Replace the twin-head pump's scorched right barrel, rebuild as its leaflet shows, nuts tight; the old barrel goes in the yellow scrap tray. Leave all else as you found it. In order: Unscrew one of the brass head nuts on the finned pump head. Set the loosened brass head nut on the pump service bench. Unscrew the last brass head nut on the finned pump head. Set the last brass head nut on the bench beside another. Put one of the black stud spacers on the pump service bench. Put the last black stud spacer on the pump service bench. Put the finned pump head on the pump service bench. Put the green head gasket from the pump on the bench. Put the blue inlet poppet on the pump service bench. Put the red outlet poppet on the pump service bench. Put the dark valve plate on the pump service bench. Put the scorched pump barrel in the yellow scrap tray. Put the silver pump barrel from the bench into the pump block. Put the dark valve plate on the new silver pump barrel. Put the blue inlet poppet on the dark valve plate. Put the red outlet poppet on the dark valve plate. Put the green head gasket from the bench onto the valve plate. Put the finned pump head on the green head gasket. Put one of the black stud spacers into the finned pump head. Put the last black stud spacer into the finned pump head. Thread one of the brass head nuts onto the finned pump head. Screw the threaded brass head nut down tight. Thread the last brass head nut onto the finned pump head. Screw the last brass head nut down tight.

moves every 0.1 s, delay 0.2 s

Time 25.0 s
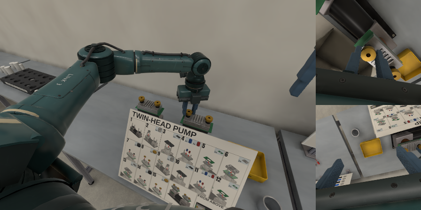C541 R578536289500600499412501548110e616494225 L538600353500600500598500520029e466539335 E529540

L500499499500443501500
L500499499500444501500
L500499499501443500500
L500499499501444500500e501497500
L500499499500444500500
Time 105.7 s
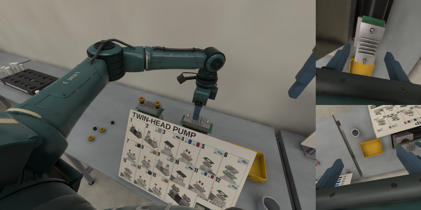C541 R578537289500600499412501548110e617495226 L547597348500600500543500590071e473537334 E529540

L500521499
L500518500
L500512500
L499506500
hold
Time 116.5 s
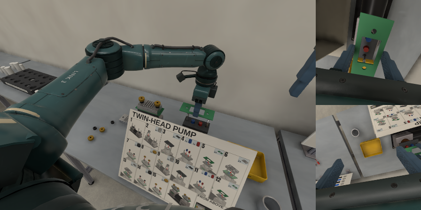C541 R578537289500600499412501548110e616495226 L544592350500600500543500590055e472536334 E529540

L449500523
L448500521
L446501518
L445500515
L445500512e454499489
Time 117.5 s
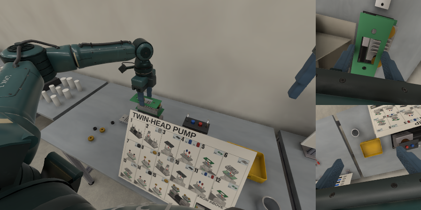C541 R578538289500600499412501548110e617495226 L489593365500600501543499590055e427536329 E529540

L445508491
L450520491
L458532492
L468543493
L478550495
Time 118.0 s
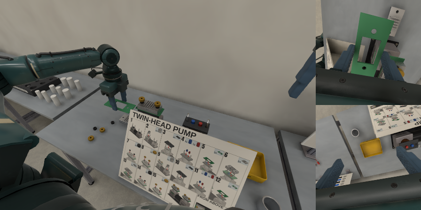C541 R578537289500600499412501548110e617495226 L462598361501600500543500590055e405540315 E529540

L488554497
L495557499
L499556500e511509511
L500555499e514510513
L500552499e515511513
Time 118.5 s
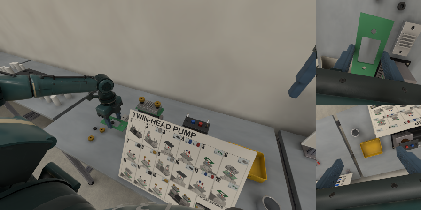C541 R578537289500600499412501548110e617495226 L454626360500600500543500590055e402545311 E529540

L500547499
L500533500
L500521500
L500513500
L500510500
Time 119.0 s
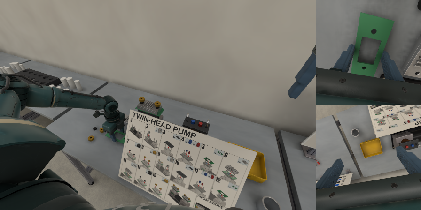C541 R578538289500600499412501548110e617495226 L454649360500600500542500591055e409551317 E529540

hold
hold
hold
L500502500500500500514
hold
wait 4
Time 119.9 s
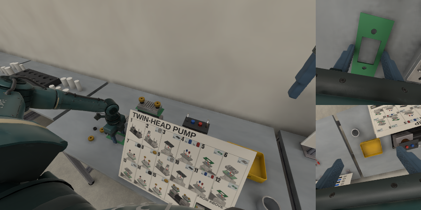C541 R578538289500600499412501548110e617495226 L454652360500600500542500591055e410553319 E529540

hold
hold
L500496500
L500489500
L500475501
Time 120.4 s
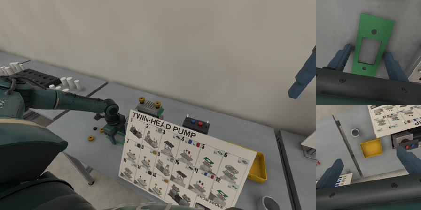C541 R578538289500600499412501548110e617495226 L454652360500600500542499591069e410553318 E529540

L500460501
L501449500
L500446500
L501444501
L502444500
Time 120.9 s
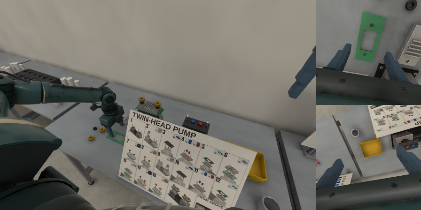C541 R578537289500600499412501548110e617495226 L454634360501600501543499590069e405548314 E529540

L506445500
L512446499
Re500500499 L522450498499500501461e508489508
L533457497e516487516
L542466496
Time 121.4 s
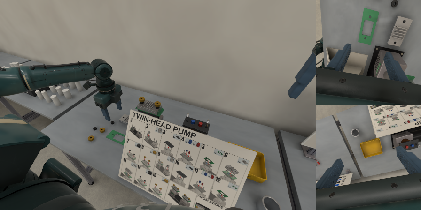C541 R578537289500600499412501548110e617495226 L457605359501600501543499590069e400542310 E529540

L549476495
L552487494
L555494494
L556498494
L556500494e543495522
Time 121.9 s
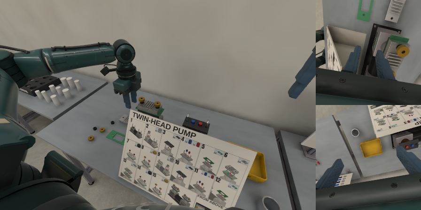C541 R578537289501600499412501548110e617495226 L481591357499600500543500590030e413537321 E529540

L556500494e544495519
L555500494e546495516
L556501494
L555500494501500499500
L555500494
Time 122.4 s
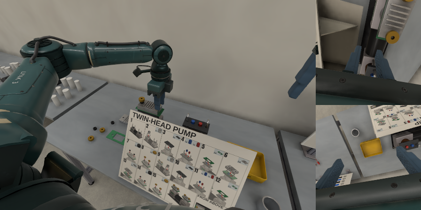C541 R578537289501600499412501548110e617495226 L510591354499600499543501590030e436535332 E529540

L556500494
L551504494e549500500
L542511495
L529520497
L516531499
